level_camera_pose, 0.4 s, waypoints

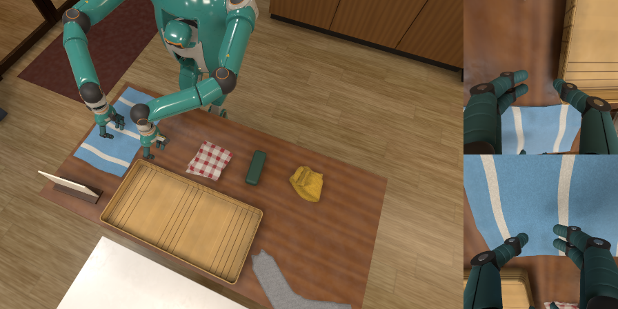R -492 994 599, -2 100 -6, 43 6 90, 36, tips 0 -27 146, 12 26 147, -12 26 147. L -307 993 504, -2 100 -8, -43 -8 -90, 36, tips 0 27 146, 12 -26 147, -12 -26 147. Base. Camera 1878, 0 90 44, 100 0 0
R377748400498600494543506590036t500500500i500500500m500500500 L423748376498600492457492410036t500500500i500500500m500500500 B500500500

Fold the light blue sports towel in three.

R377748400498600494543506590035t500501500 B499440500
